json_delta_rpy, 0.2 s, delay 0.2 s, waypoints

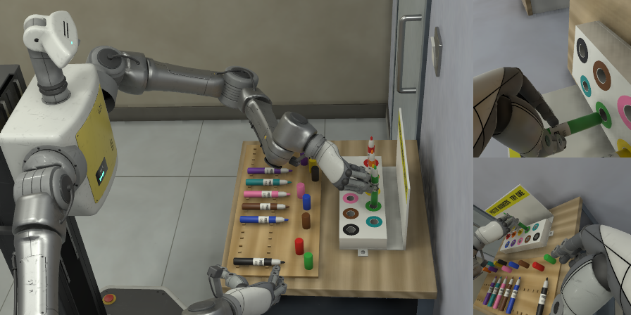R 521 -346 177, -27 91 -32, 93 16 -34, 104, tips 9 -10 133, 25 112 135, 6 113 135, -11 113 131. L 787 -7 116, 88 14 -45, -16 99 -1, 5, tips 16 -35 135, 17 -65 136, 6 -47 78, -10 -43 69. Base. Camera 708 -1314 1269, -14 77 -63, 99 10 -10

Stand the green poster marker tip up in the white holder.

{"right": {"position": {"x": 0.3, "y": -0.6, "z": -0.1}, "rotation": {"roll": -0.3, "pitch": 0.1, "yaw": -0.4}, "thumb": {"thumb_x": 0.0, "thumb_y": 0.1, "thumb_z": 0.0}, "index": {"index_x": 0.1, "index_y": -0.1, "index_z": 0.0}, "middle": {"middle_x": 0.1, "middle_y": 0.0, "middle_z": 0.0}, "ring": {"ring_x": 0.0, "ring_y": -0.1, "ring_z": 0.0}}, "left": {"position": {"x": -0.6, "y": -0.7, "z": -2.8}, "rotation": {"roll": 0.0, "pitch": -0.1, "yaw": 0.0}, "grip": 0.00, "thumb": {"thumb_x": 0.1, "thumb_y": -3.6, "thumb_z": -0.8}, "index": {"index_x": 0.2, "index_y": 4.0, "index_z": -1.1}, "middle": {"middle_x": -0.1, "middle_y": 0.3, "middle_z": 0.2}, "ring": {"ring_x": 0.0, "ring_y": 0.0, "ring_z": -0.1}}}
